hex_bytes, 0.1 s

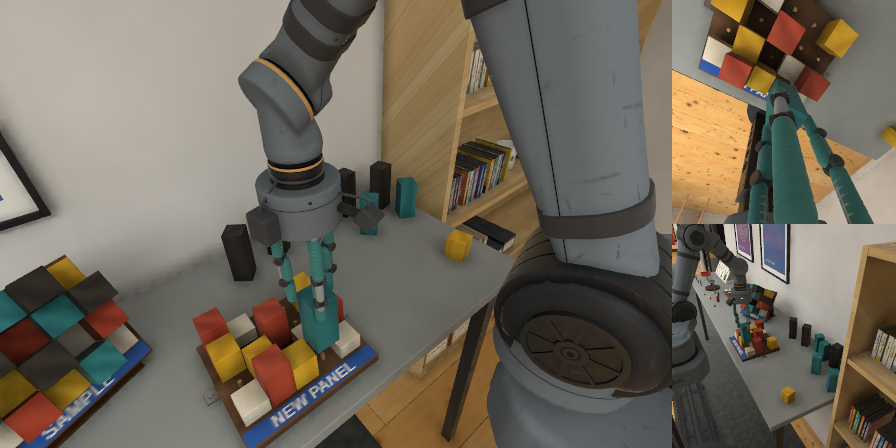R -54 384 366, 0 100 1, -35 -1 94, 51. Base. Camera 557, -3 57 82, 100 5 0

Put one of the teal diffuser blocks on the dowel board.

8067F8851800800800BF6800800800
